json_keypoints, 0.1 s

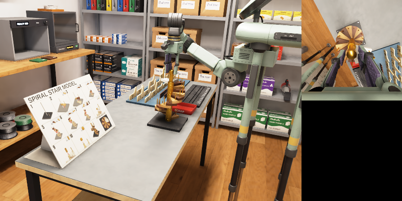R 480 300 297, 0 0 -100, 97 -24 0, 36. Base. Camera -67 1512 604, 45 -83 -34, -87 -49 4
{"arm": {"points": [480.0, 300.7, 417.0, 452.4, 307.1, 297.1, 507.2, 293.7, 297.0]}, "base": [0.0, 0.0, 0.000]}

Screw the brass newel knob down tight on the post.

{"arm": {"points": [480.0, 300.7, 417.0, 469.9, 302.9, 297.0, 489.7, 298.0, 297.0]}, "base": [0.0, 0.1, 0.000]}
